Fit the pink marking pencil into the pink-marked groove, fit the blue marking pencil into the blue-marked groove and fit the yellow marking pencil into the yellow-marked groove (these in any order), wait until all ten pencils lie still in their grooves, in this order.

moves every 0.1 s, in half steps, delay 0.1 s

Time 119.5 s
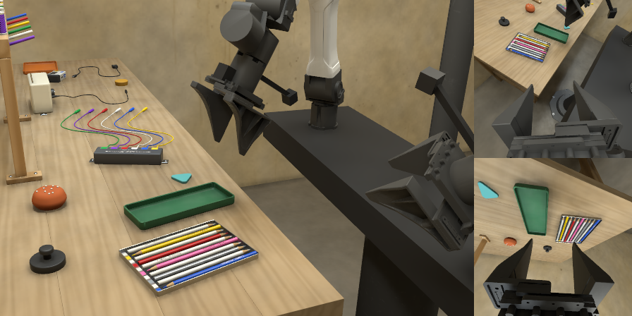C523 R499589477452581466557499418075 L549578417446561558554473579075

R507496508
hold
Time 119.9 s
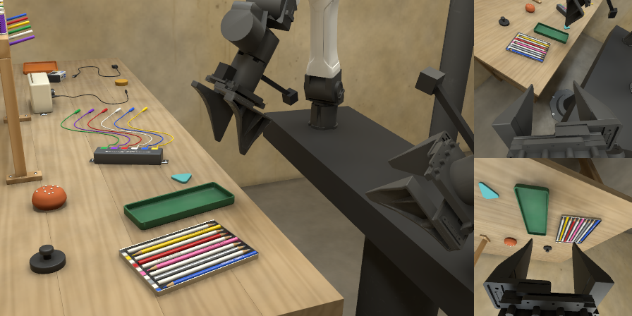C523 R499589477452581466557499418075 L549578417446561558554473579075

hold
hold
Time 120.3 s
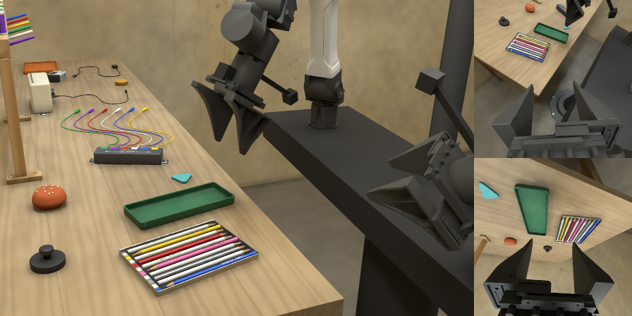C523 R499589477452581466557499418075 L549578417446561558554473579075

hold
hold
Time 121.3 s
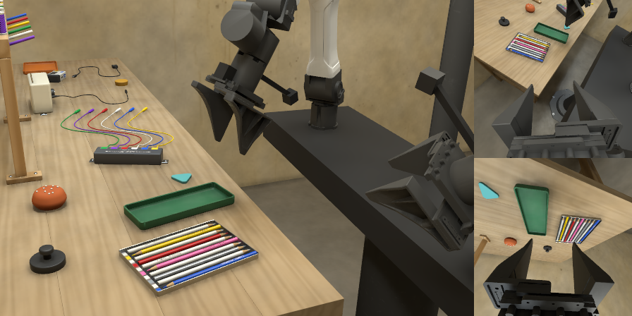C523 R499589477452581466557499418075 L549578417446561558554473579075

hold
hold
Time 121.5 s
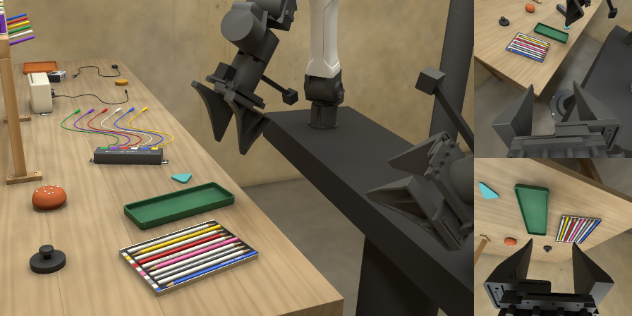C523 R499589477452581466557499418075 L549578417446561558554473579075

hold
hold
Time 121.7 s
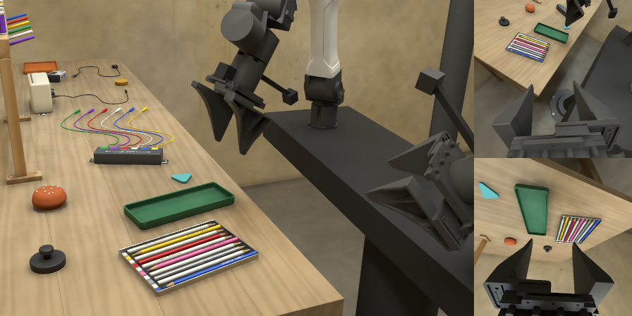C523 R499589477452581466557499418075 L549578417446561558554473579075

hold
hold
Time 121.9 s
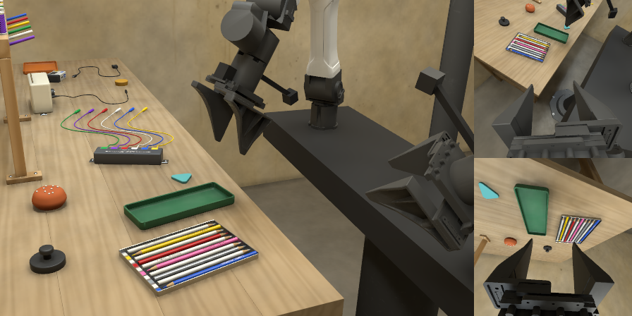C523 R499589477452581466557499418075 L549578417446561558554473579075

done
